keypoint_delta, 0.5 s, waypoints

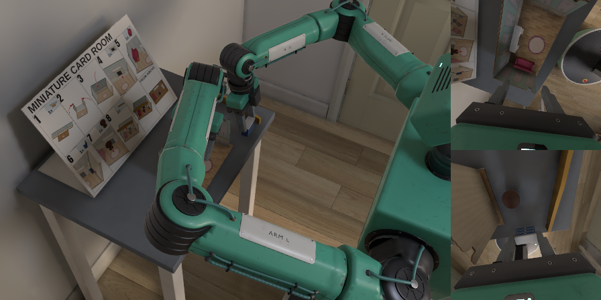R 79 1043 953, 16 98 -8, 44 0 90, 46. L -64 959 778, -15 98 -14, 95 10 -29, 69. Base. Camera 1103, 1 78 63, 100 -2 0

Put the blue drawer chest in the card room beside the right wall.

R488470431529501521479499515 L514503414490499624494489560 B500500500
